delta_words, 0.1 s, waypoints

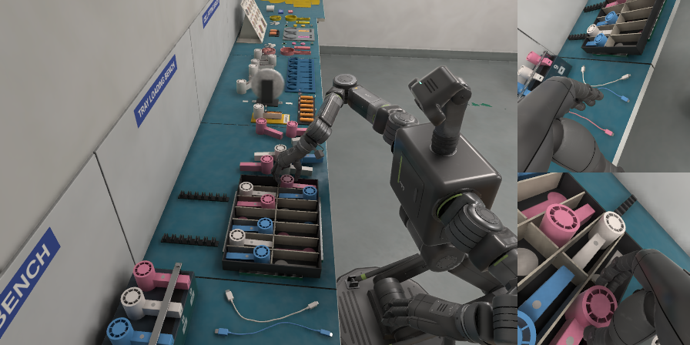R 107 889 1035, 0 100 -2, -99 0 -10, 49, tips 14 14 125, 24 77 126, 7 78 125, -10 43 56, -22 41 51. L 323 706 353, 0 100 0, 70 0 -72, 96, tips 15 12 123, 21 -106 124, 4 -106 125, -13 -107 122, -28 -104 102. Base. Camera 1736, 0 64 77, 100 0 0

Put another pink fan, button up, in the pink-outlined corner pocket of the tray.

R up 15 away 1 tipnear 1 tipright 1 open 10t500494500i500507500m500507500r500499504l500499503 L left 1 near 1 tipaway 0 B500499500
